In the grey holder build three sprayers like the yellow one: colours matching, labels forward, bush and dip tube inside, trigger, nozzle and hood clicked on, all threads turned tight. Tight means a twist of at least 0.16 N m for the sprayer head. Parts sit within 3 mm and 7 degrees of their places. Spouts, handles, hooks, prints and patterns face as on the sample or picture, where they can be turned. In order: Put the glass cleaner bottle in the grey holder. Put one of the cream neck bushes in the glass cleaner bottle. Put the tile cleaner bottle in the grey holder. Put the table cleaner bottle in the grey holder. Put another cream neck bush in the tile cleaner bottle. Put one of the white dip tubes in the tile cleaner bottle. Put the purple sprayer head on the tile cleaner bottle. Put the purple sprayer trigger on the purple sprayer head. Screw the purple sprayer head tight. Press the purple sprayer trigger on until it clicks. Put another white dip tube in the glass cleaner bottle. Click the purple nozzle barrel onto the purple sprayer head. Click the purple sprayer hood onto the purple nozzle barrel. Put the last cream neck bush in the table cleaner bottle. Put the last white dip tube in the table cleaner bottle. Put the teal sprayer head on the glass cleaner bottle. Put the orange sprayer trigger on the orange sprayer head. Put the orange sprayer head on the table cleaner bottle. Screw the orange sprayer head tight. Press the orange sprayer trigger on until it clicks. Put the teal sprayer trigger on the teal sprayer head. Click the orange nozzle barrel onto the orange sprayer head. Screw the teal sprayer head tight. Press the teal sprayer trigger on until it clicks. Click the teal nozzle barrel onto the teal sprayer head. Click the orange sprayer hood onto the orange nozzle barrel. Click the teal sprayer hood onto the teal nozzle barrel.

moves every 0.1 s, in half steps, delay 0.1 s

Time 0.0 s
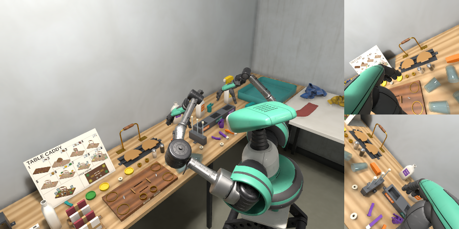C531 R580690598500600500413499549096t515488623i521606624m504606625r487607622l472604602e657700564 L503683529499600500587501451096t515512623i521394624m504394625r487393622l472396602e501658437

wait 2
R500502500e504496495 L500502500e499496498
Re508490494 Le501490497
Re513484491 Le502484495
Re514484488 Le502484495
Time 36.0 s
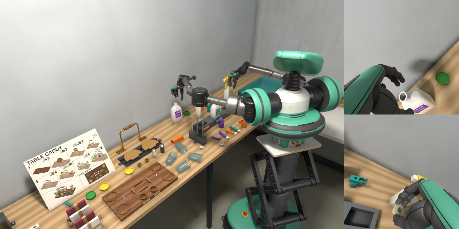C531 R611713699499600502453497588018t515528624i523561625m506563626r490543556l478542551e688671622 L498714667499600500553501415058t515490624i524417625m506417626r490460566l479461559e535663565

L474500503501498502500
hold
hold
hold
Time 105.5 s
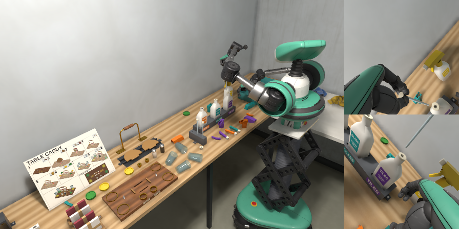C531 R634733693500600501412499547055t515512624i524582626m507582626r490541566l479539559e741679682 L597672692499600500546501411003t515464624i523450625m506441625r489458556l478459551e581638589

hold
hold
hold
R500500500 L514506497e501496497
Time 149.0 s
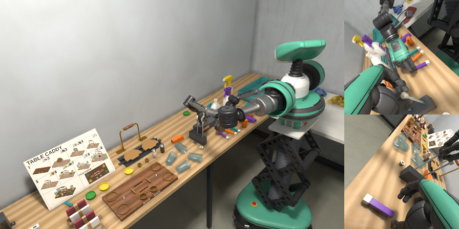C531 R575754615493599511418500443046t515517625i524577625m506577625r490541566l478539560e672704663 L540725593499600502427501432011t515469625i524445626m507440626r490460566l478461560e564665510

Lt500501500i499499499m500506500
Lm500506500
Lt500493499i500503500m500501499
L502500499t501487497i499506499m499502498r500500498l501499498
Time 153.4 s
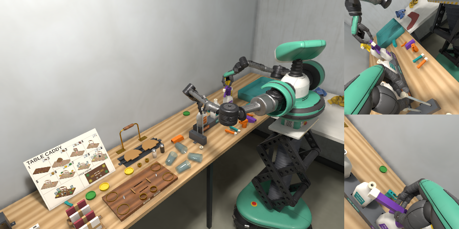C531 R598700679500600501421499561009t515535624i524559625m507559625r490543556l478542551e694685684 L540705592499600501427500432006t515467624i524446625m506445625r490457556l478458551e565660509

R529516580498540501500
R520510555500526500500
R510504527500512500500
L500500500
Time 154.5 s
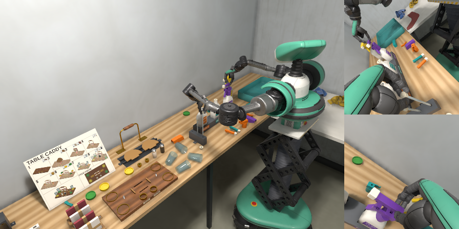C531 R602703691500600500435500576009t515535624i524559625m507559625r490543556l478542551e698685685 L540705593499600501427500432006t515467624i524446625m506445625r490457556l478458551e565660509

R502500499t503525490i497488495
hold
L501498502
R500500500 L507492517
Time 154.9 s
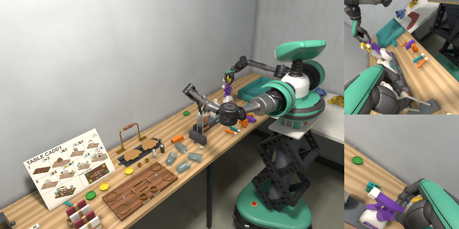C531 R602703691500600500435500576009t515535624i523559625m507559625r490543556l478542551e698685685 L540705593499600501427500432006t515467624i524446625m506445625r490457556l478458551e565660509

Ri498487495 L514482538
L524472562502500499500
L530464581
L536458592
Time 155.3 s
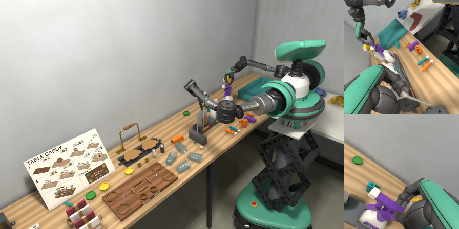C531 R602703691500600500435500576009t515535624i523559625m507559625r490543556l478542551e698685685 L544700604499600502427501432006t515467624i524446625m506445625r490457556l478458551e561659516

L537454598503500501500
L539454602e484474577
L539454602t503488497i497508497m500504498e488472584
L539452602503500501500t503487496i497509496m500505497e496470586
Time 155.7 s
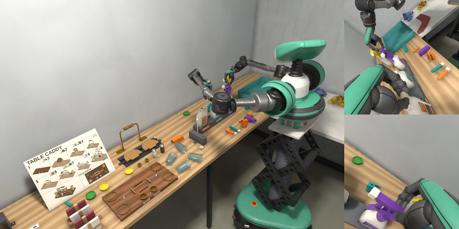C531 R602703691500600500435500576009t515535624i523559625m507559625r490543556l478542551e698685685 L552690626499600502426501432006t515467624i524446625m506445625r490457556l478458551e558654533

L539454602t503485495i497510496m500506497e502474588
L539452602e510470590
L538454600m500505498
L534454593503500501500
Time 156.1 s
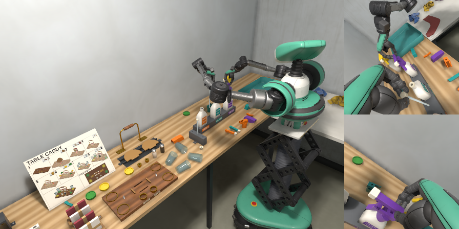C531 R602703691500600500435500576009t515535624i523559625m507559625r490543556l478542551e698685685 L561679650499600503426502432006t515466624i523446625m506445625r490457556l478458551e560648553

L531460583
L525470564
L518480542
L509488520
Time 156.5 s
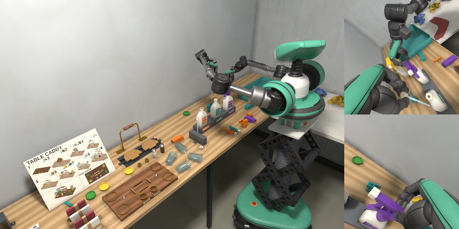C531 R602703691500600500435500576009t515535624i523559625m507559625r490543556l478542551e698685685 L566673662499600504426502432006t515466624i523446625m506445625r490457556l478458551e564645567

Lt502490497i498508497m500503499
hold
hold
L516504500
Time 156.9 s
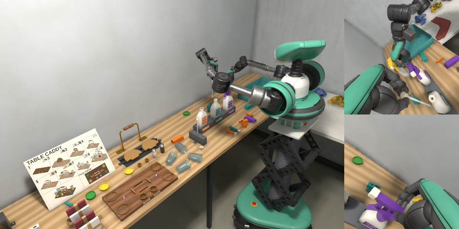C531 R602703691500600500435500576009t515535624i523559625m507559625r490543556l478542551e698685685 L566673662499600504426502432007t515467624i523445625m507445625r490457556l478458551e565645568

L529508503499500498500
L531514504e498498496
L524518503497500499500
L513520500
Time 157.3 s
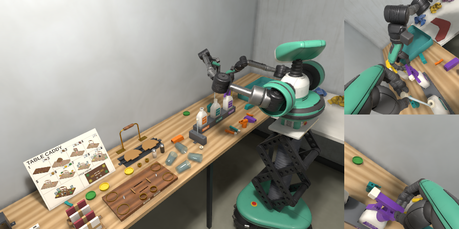C531 R602703691500600500435500576009t515535624i523559625m507559625r490543556l478542551e698685685 L572676663500600503426502432007t515467624i523445625m507445625r490457556l478458551e565645568

L504520500
L500510500
hold
hold
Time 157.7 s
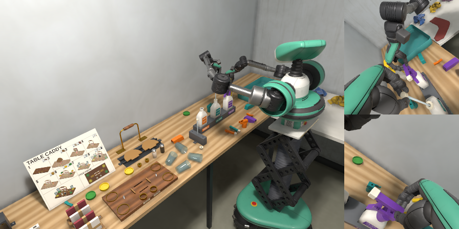C531 R602703691500600500435500576009t515535624i523559625m507559625r490543556l478542551e698685685 L572678663500600503426502432007t515467624i523445625m507445625r490457556l478458551e564646567

L500518500
L500540500
L499564498
L499576498e491528491
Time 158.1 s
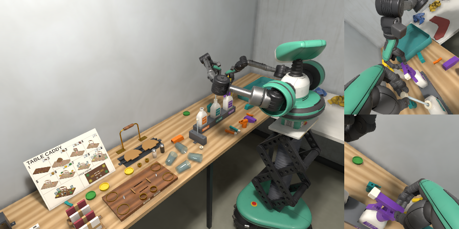C531 R602703691500600500435500576009t515535624i523559625m507559625r490543556l478542551e698685685 L572686663500600503426502432007t515467624i523445625m507445625r490457556l478458551e563650567

L499586498502500499500e491532491
L501588497e492536489
L501586497e494536497
L501584497e496534497
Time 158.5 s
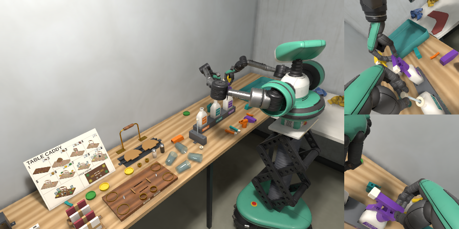C531 R602703691500600500435500576009t515535624i523559625m507559625r490543556l478542551e698685685 L572706663500600503426502432007t515467624i523445625m507445625r490457556l478458551e561657565

L500572500t501490497
L501554502
L501538502
L502524499
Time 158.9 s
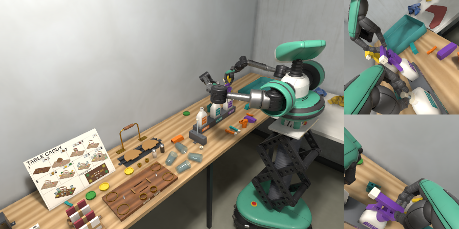C531 R602703691500600500435500576009t515535624i523559625m507559625r490543556l478542551e698685685 L572717663500600503426502432007t515467624i523446625m507445625r490457556l478458551e561662566

L500512500
hold
hold
hold
R499508498503500496500 Lt501495499i499504498m500502499
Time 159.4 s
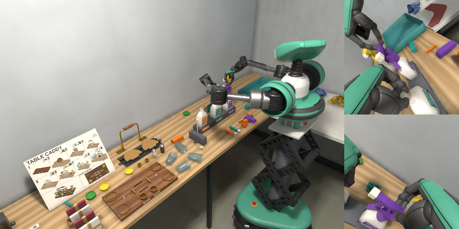C531 R602703691500600500435500576009t515535624i523559625m507559625r490543556l478542551e698685685 L572719663500600503426502432007t515467624i523446625m507445625r490457556l478458551e561663566

R496514497505502493500 Lt501500500i500501500m500501500
R496518497503502494500 Lt500501500i500499500m500499500
R499516498501500497500 L499496498t500501500i500498500m500498500
R502516499 L499480498t500502500i500498500m500497500
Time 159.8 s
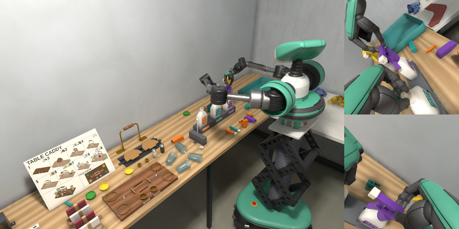C531 R602706691503600502436500577009t515535624i523559625m507559625r490543556l478542551e696686685 L572718663500600503426502432011t515469625i523444625m507443625r490457556l478458551e561663565

R502514499 L494460497500496500500t500502500i500497500m500496500
Rm498487494 L469450485499480498500t500508500i500489500m500488500r500500503l501502502e491472471
R500512500 L441450470499462498500t500512500i500484500m500485500r500501504l501502503e486464444
L419452459500446500500t500516500i500481500m500482500r500502507l501502506
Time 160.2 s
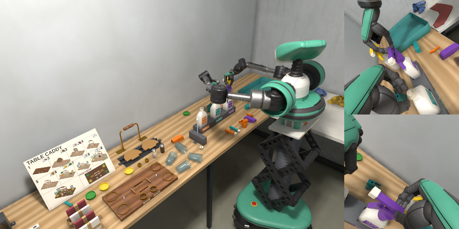C531 R602707691503600502436500577009t515535624i523559625m506559625r490543556l478542551e697686685 L566709660500600503437503423027t515476625i524434626m507433625r490458558l479460553e560658559

R500508500t503526489i498486494 L408454456498440501500t500514500i500484500m500485500
L405466454497436499500t500508500r500500504l500501503
Rt503527489i499485494 L406480455499436498500r500500502l500500502
Rt503528488m500487494e502504499 L407504454500436500500r500500502l500500502e499484444
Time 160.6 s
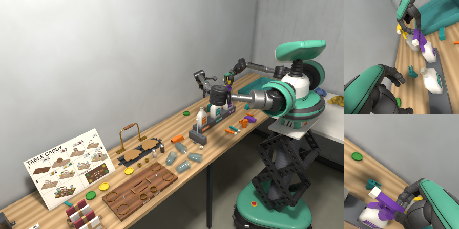C531 R602707691503600502436500577009t515535624i523559625m505559624r490543556l478542551e697686685 L546702650500600503477503403055t515489625i524419626m507418625r490459564l479461558e558653545

Ri498485494 L407524454498438501500e501488452
Rt503527488i497486494 L408544456498438501500r500500502e500500466
Rt503526489i497487495 L412558459498440501500l500500501e500506475
L418562462500444500500e500506484
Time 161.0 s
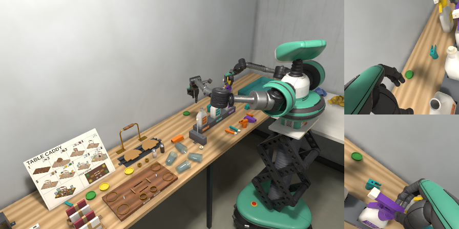C531 R602707691503600502436500577009t515535624i524559624m506559625r490543556l478542551e697686684 L527710640499600502522502403055t515489625i524418626m507418625r490459566l479461559e558653537

Rt503525490m499487494 L427556466500450500500
L445546473498460501500
L462532484498474501500
Rt503524490i497488495m499488494 L480516493500486500500
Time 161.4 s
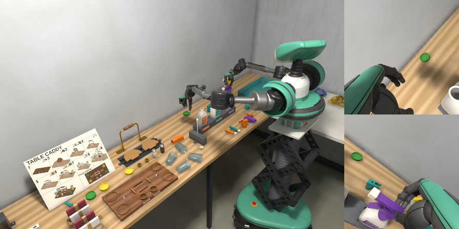C531 R602707691503600502436500577009t515535624i524559625m506559625r490543556l478542551e697686684 L515719634499600502549502413055t515489625i524418626m507418625r490459566l478461560e558654536

Rt503524491m499488495 L495506498500496500500
Rt503523491
Rt503525490i498487495
hold
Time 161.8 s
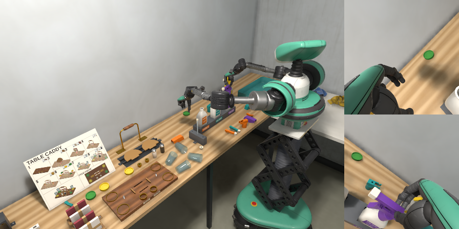C531 R602707691503600502436500577009t515535624i524559625m506559625r490543556l478542551e697686684 L514720634499600502551502414055t515489625i524418626m507418625r490459566l478461560e558654536

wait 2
L499500503
hold
Rt503524491
L501500502
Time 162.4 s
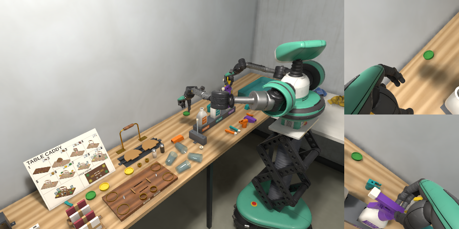C531 R602707691503600502436500577009t515534624i524559625m506559625r490543556l478542551e697686684 L514720634499600502551502414055t515489625i524418626m507418625r490459566l478461560e558654536

hold
R500514500
R500524500500498500500t503523491i498488495m500489495
R502528499499496498500
R502526499
Rt504528488i497489496m499488495
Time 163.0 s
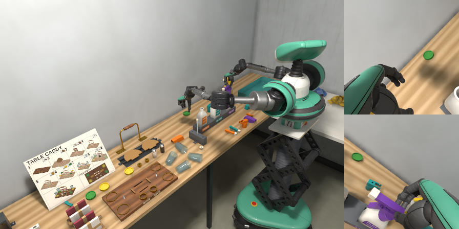C531 R602708691502600503434499575009t515534624i524558624m506558624r490543556l478542551e697687684 L514720634499600502551502414055t515489625i524418626m507418625r490459566l478461560e558654536

Rt504530486i497488495m499487494
Rt504531486i497487495
R501526502t504532485i498486495m500486494
R501530502499502498500t505533484i498485494m499486493
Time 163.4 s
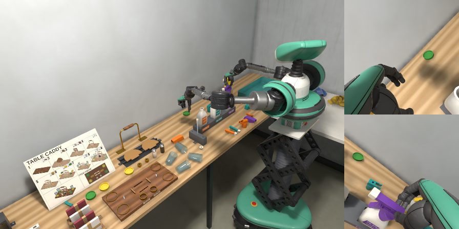C531 R602708691502600503434499575009t515534624i523558624m506558624r490543556l478542551e697687684 L514720634499600502551502414055t515489625i524418626m507418625r490459566l478461560e558654536

R501532502499504498500
R501536502496504497500t504532485i497486494
R500530500t505530486i497487495m500486494
R501530502498502496500
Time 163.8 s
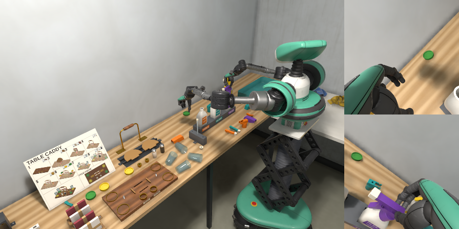C531 R602709691502600503436499577009t513535623i523558624m504559624r490543556l478542551e697688684 L514720634499600502551502414055t515489625i524418626m507418625r490459566l478461560e558654536

R501530502
Rt505531485i498486494m500485493
hold
R501522502t503517495i499493498m501492497 L493506504497494499500
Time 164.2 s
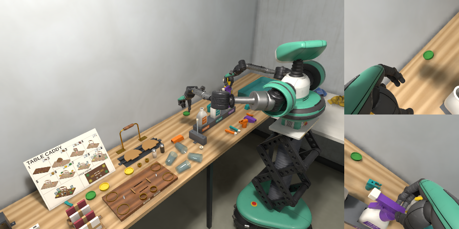C531 R602709691502600503436499577009t513535623i523558624m504559624r490543556l478542551e697688684 L514720634499600502551502414055t515489625i524418626m507418625r490459566l478461560e558654536

R503508501t501500500i500500501m501500500 L486512503496486497500
R501502502t500499500i500501500m500501500 L479520502496476497500
Rt500499500i500501500m499501500 L471528502495466496500
R502492499t500499500i500502500m499502500e502490504 L470532498493460495500
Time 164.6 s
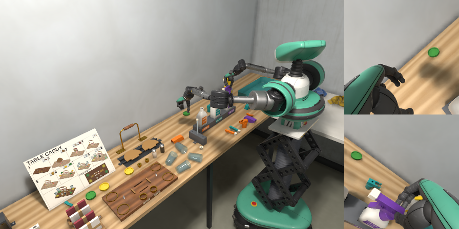C531 R602709691503600502436500577013t514532624i523560625m505560624r490543556l478542551e696687684 L510724634501600499564498423055t515489625i524418626m507418625r490459566l478461560e557655540

R504472498500498500500t500498500i500503500m500503500 L469532496493460495500
R512452489500488500500t501491500i500510500m501509500r500498503l500499503 L471526497494466494500e502500542
R530446468500470500500t501486500i500515500m501514500r500497504 L478520498497474495500
R547446452498454501500t501482501i501519501m501518501r500498507l501498506 L488510499499484498500
